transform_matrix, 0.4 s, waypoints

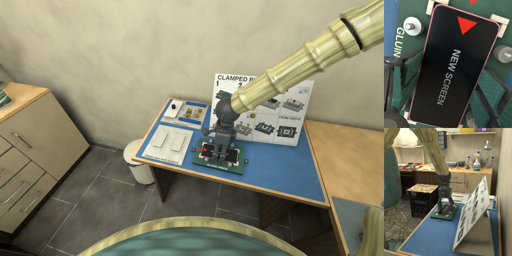R 559 -122 38, 0 0 -100, 96 -26 0, 73. Base. Head 0 46. Camera 131 0 622, 70 0 -72, 0 -100 0
matrix: 0.263 0.965 -0.004 0.559 0.965 -0.263 0.001 -0.122 0.000 -0.004 -1.000 0.038; gripper: 0.073
base: 0.000 0.000 0.000
head: 0.000 0.798

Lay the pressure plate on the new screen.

matrix: 0.256 0.967 -0.005 0.561 0.967 -0.256 0.001 -0.121 0.000 -0.005 -1.000 0.068; gripper: 0.036
